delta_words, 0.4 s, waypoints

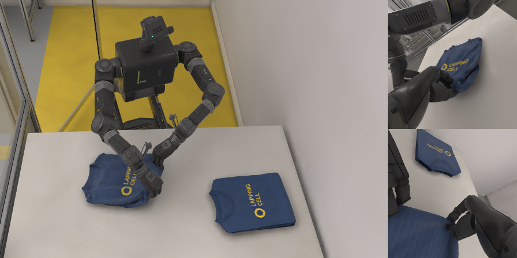R -56 1571 976, -4 100 1, 88 4 -48, 3, tips 15 29 124, 22 47 125, 7 48 125, -13 47 122, -28 49 109. L -34 1571 1145, -5 100 -3, 87 6 48, 1, tips 14 -47 124, 21 -64 125, 4 -63 125, -13 -57 122, -28 -59 109. Base. Camera 2465, 6 76 65, 100 -8 0

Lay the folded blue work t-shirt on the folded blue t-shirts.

R right 3 near 1 tipaway 0 close 3t504535485i496482491m498490495r500500500l500501500 L right 4 up 1 near 1 tipaway 0 close 1t505468483i499519493m500511496r500499500l500499500 B500500500
